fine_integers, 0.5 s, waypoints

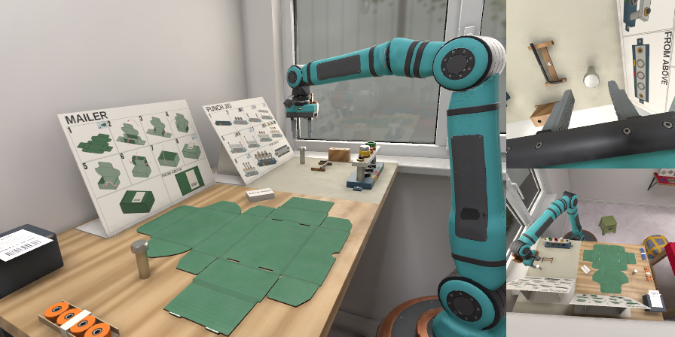R 625 -276 115, 0 0 -100, 100 -4 0, 52. Camera 228 881 331, 46 -85 -27, -89 -46 -7
62499,-27564,11505,-22696,-21701,12,5233

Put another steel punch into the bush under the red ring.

62640,-27650,10670,-22698,-21683,-76,5233
